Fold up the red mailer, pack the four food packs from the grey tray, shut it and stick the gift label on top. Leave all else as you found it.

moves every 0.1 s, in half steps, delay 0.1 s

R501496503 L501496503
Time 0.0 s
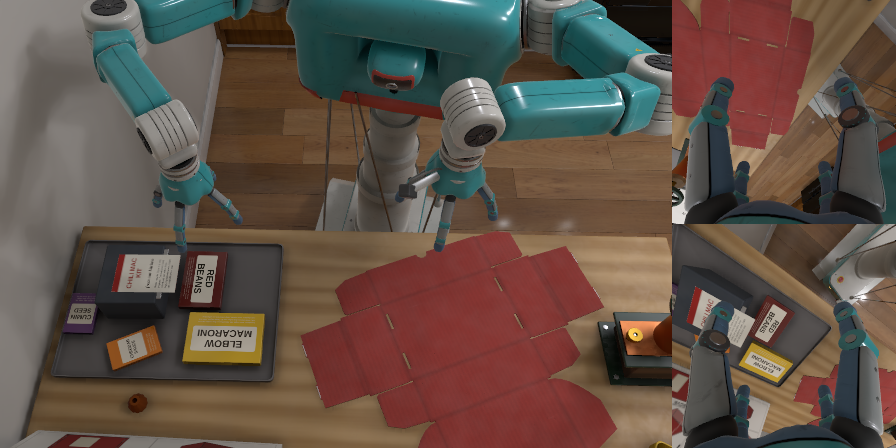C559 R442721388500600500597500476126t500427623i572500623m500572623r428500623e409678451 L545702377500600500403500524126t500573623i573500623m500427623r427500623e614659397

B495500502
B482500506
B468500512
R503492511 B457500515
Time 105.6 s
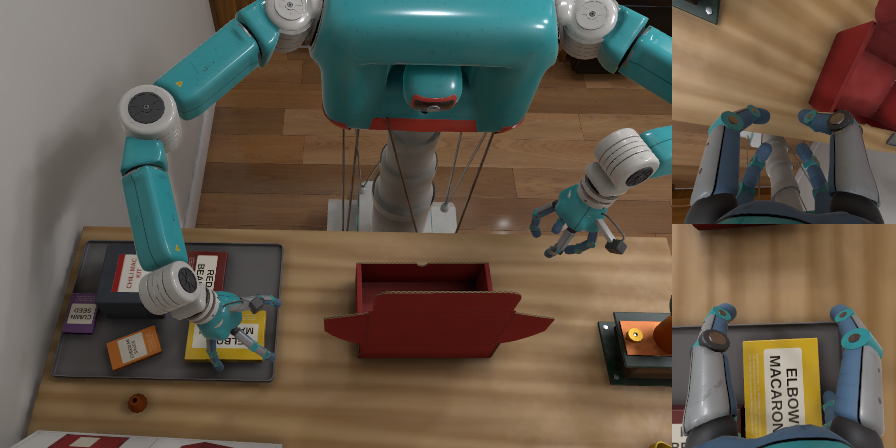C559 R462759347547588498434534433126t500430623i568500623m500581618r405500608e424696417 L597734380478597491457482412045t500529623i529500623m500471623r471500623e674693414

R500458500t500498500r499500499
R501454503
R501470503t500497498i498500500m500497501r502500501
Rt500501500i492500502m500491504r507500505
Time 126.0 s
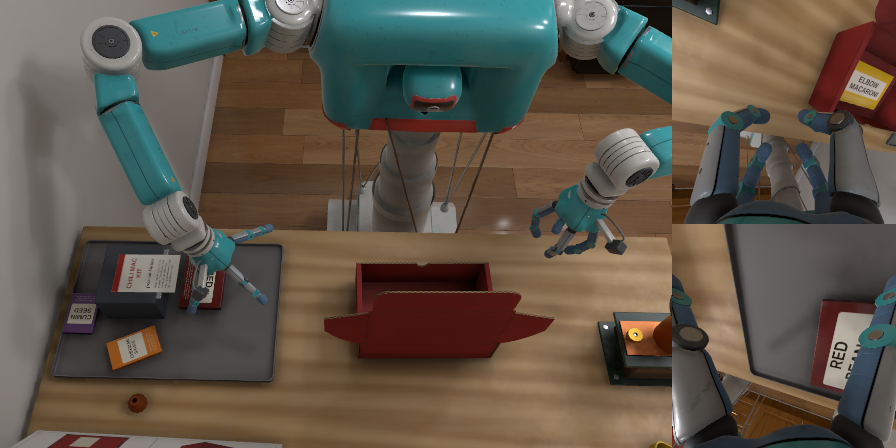C559 R454758376535594500435524572126t500397601i603500601m500603602r397500602e410679438 L597734380478597491457482412045t500529623i529500623m500471623r471500623e674693414

R501496503
hold
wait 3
R500516500
R500534500
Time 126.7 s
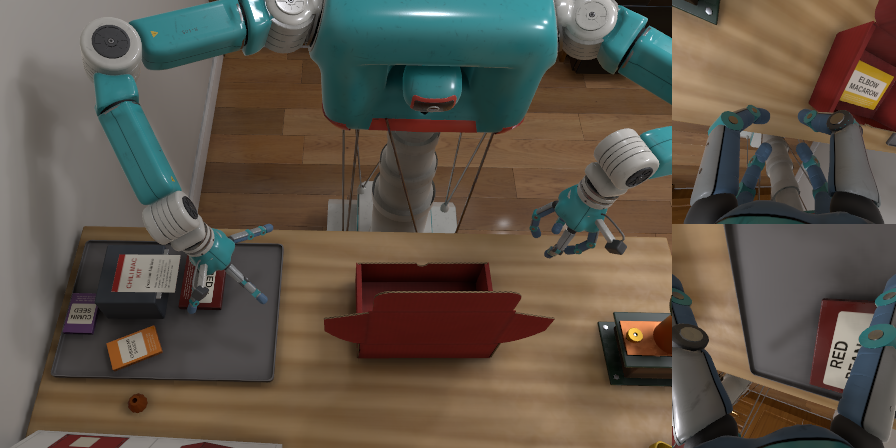C559 R454759376535594500435524572126t500397601i603500601m500603602r397500602e410680437 L597734380478597491457482412045t500529623i529500623m500471623r471500623e674693414

R501534503
R501524503
R499514502
R499506502
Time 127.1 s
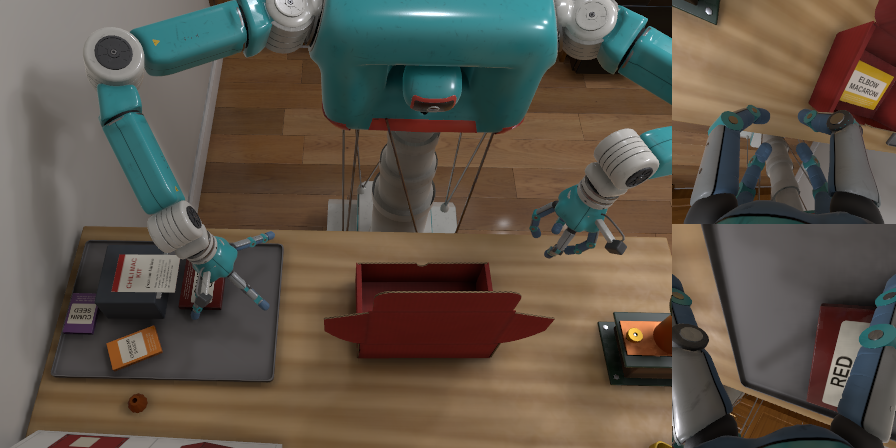C559 R454765376535594500435524572126t500397601i603500601m500603601r397500602e410682436 L597734380478597491457482412045t500529623i529500623m500471623r471500623e674693414

hold
hold
hold
Rt500503503i496500504m500496504r504500504
Rt500513510i487500510m500487510r513500510
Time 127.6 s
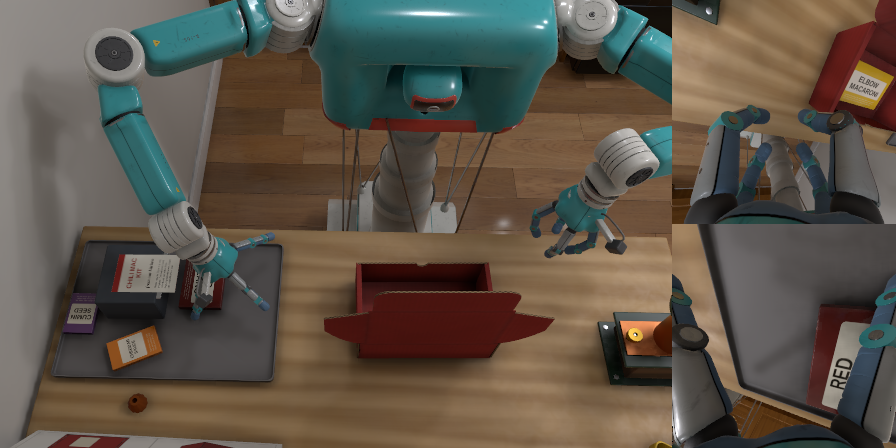C559 R454765376534594499435524572126t500397602i603500602m500603602r398500602e410682436 L597734380478597491457482412045t500529623i529500623m500471623r471500623e674693414

Ri487500510m500487510r513500510
Rt500510507i494500505m500494504r513500509
Rt500505504i503500497m500504497r505500504
Rt500504503i504500497r504500503
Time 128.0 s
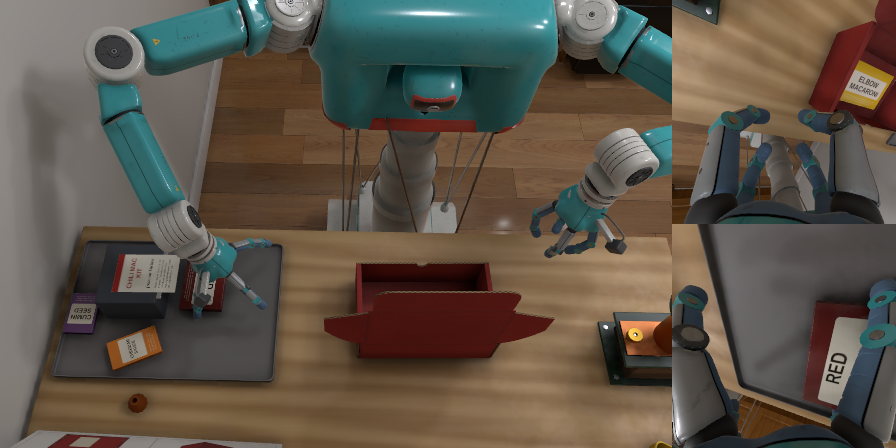C559 R454765376533594499435524572126t500410612i597500607m500596608r412500614e410682436 L597734380478597491457482412045t500529623i529500623m500471623r471500623e674693414

Rt500504503
Rt500504503i497500503m500497503r504500502
Rt500506503i492500507m500492506r508500504
Rt500507504i489500509m500490508r511500505
